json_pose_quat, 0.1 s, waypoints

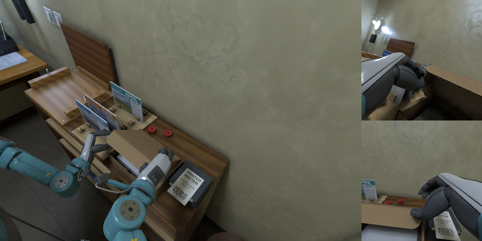R 529 -112 199, 33 62 -71, 94 -14 32, 43, tips 15 18 125, 21 76 125, 4 75 126. L 510 106 121, 96 -14 -22, -23 -87 -44, 0, tips 20 -41 123, 21 -57 127, 4 -50 124. Base. Camera 350 -372 700, 51 47 -72, 72 -70 6
{"right": {"position": [0.529, -0.112, 0.199], "rotation": [0.113, -0.661, -0.647, -0.361], "gripper": 0.043, "thumb": [0.015, 0.018, 0.125], "index": [0.021, 0.076, 0.125], "middle": [0.004, 0.075, 0.126]}, "left": {"position": [0.510, 0.106, 0.121], "rotation": [0.099, -0.745, 0.235, -0.617], "gripper": 0.000, "thumb": [0.020, -0.041, 0.123], "index": [0.021, -0.057, 0.127], "middle": [0.004, -0.050, 0.124]}, "base": [0.000, 0.000, 0.000]}

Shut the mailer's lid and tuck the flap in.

{"right": {"position": [0.528, -0.070, 0.199], "rotation": [0.137, -0.641, -0.694, -0.298], "thumb": [0.015, 0.018, 0.124], "index": [0.021, 0.077, 0.125], "middle": [0.004, 0.075, 0.125]}, "left": {"position": [0.509, 0.106, 0.119], "rotation": [0.098, -0.746, 0.238, -0.614], "thumb": [0.019, -0.053, 0.119], "index": [0.020, -0.041, 0.121], "middle": [0.004, -0.051, 0.124]}}
